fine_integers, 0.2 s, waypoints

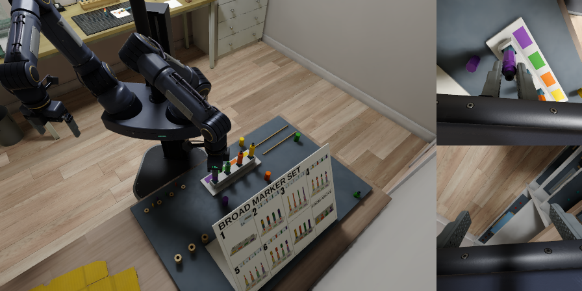R 390 -201 1078, 0 0 -100, 0 100 0, 110. L 418 323 969, -1 0 -100, -100 -7 1, 19. Base. Camera 905 366 1726, -62 -4 -78, -9 100 2
38957,-20076,107752,5,-31398,1,11000,41796,32267,96859,22962,-21362,-87,1934,0,0,0

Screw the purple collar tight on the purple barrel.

38981,-20085,107724,3,-31405,11,11000,41795,32238,96807,21239,-23110,-36,1743,8,-6,-1
